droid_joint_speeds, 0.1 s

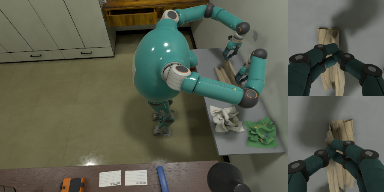R joints 85 45 -67 93 -93 93 62, 476 -104 952, -1 0 -100, -100 -6 1, 0, tips 0 -9 145, 12 1 146, -12 0 147. L joints 82 46 -60 99 -94 97 73, 456 103 968, 0 -2 -100, 100 7 0, 0, tips 0 4 145, 12 -5 146, -12 -6 147. Torso joints 483. Base. Camera -124 -741 1840, -3 53 -85, 100 -2 -5

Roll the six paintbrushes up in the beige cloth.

[-0.03, 0.04, 0.00, 0.17, 0.00, 0.00, 0.12, 1.00, 0.000, 0.000, 0.000, 0.000, 0.000, 0.000, 0.000, 0.000, 0.000, -0.06, 0.05, 0.00, 0.19, -0.01, -0.02, 0.21, 1.00, 0.000, 0.000, 0.000, 0.000, 0.000, 0.000, 0.000, 0.000, 0.000, 0.000, 0.000, 0.000, 0.00]
